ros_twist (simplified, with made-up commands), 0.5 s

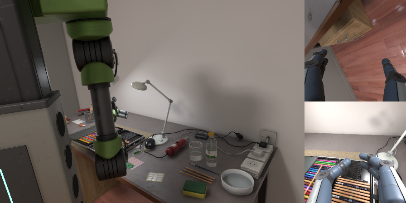R 515 -298 866, 65 -57 -50, -66 -75 0, 20, tips 0 -19 146, 12 18 147, -12 18 147. L 689 274 690, 48 0 -88, -88 0 -48, 126, tips 0 75 145, 12 -74 147, -12 -74 147. Camera -607 -263 1252, 94 -19 -28, -22 -97 -9

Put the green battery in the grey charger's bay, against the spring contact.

right_twist: {linear: {x: -0.172, y: -0.036, z: -0.127}, angular: {x: 0.91, y: 0.73, z: -0.56}}
right_gripper: {position: 0.021}
right_thumb: {thumb_x: 0.000, thumb_y: 0.000, thumb_z: 0.000}
right_index: {index_x: 0.000, index_y: 0.000, index_z: 0.000}
right_middle: {middle_x: 0.000, middle_y: 0.000, middle_z: 0.000}
left_twist: {linear: {x: 0.000, y: 0.000, z: 0.000}, angular: {x: 0.00, y: 0.00, z: 0.00}}
left_gripper: {position: 0.126}
left_thumb: {thumb_x: 0.000, thumb_y: 0.000, thumb_z: 0.000}
left_index: {index_x: 0.000, index_y: 0.000, index_z: 0.000}
left_middle: {middle_x: 0.000, middle_y: 0.000, middle_z: 0.000}
